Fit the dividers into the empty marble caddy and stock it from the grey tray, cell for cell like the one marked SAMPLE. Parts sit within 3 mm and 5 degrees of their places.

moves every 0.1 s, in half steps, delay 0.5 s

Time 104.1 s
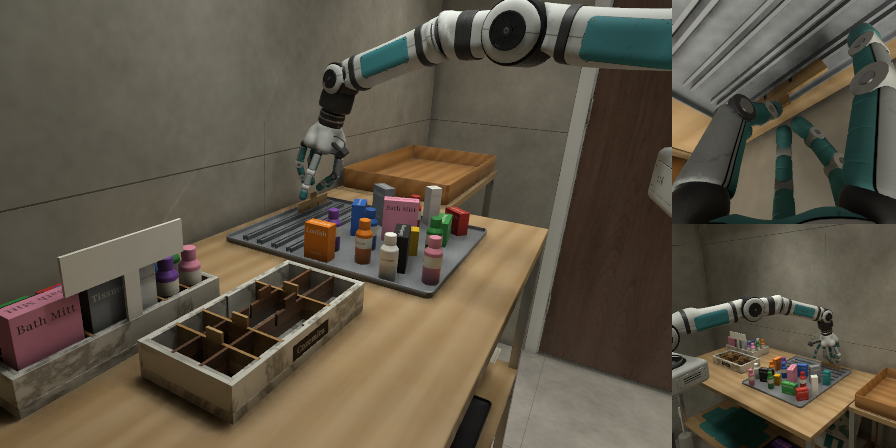C519 R491569524478597513416474548016t500484646i589471645m509513647r491513647l457486647e575484445

R503512497
R503528497
R502534499
R500528498
R502514499
hold
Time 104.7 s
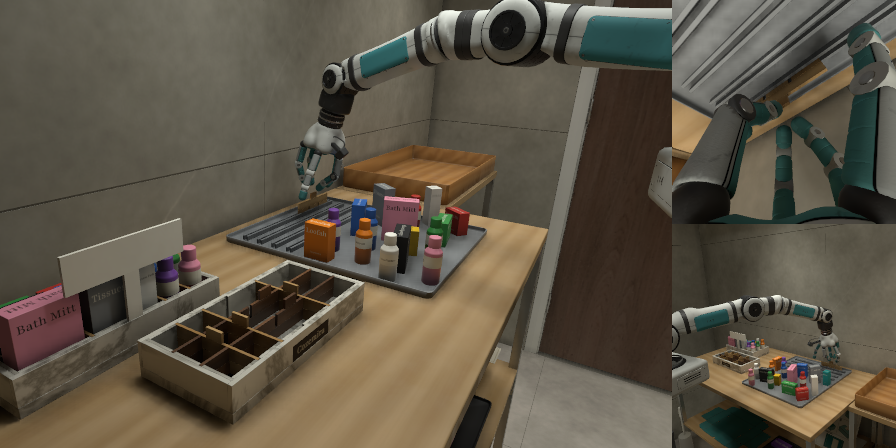C519 R491569523478597513416474548016t500484646i589471645m509513647r491513647l457486647e575484445

R502496499
hold
Rt500501500i523493484m498498499r502498499l472491502
Rt500505500m497495499r503495499l430478482
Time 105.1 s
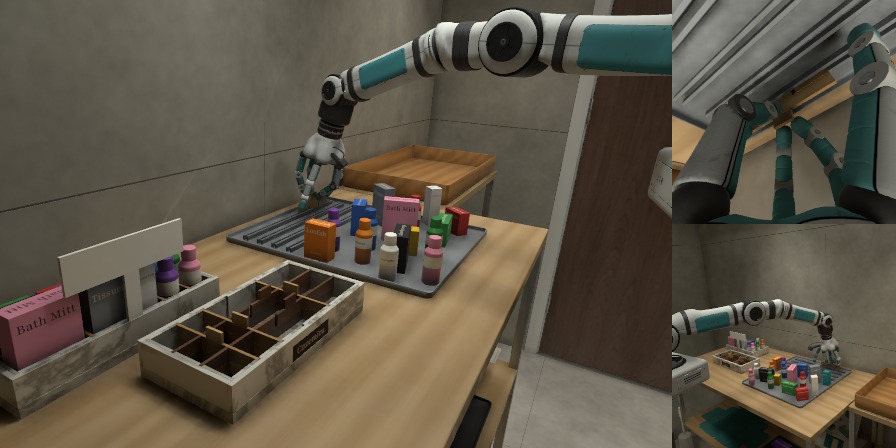C519 R491576523478597513416475548016t500484646i589471645m509513647r491513647l457486647e575489445

Ri519494486l436479481
Rt500505500m497496500r503496500
Rt500505500m497496500r503496500
Rt500505500m496496500r504496500
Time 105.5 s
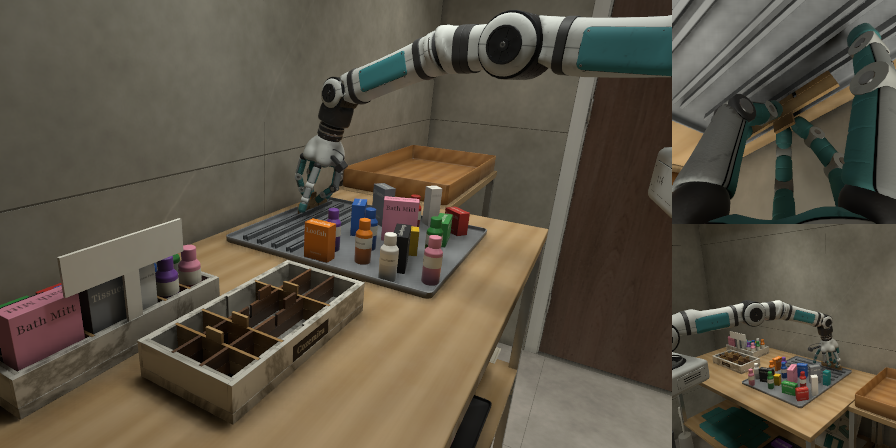C519 R491576523478597513416474548016t500484646i590471645m509513647r491513647l456486647e575489445

Rt500500499m495494502r504496502
Rt500506496i499500501m495495496r505495496
R502486499t500512492i494502505m492490490r508491491l503501503
R502470499t500517490m490488486r511488487l506502506
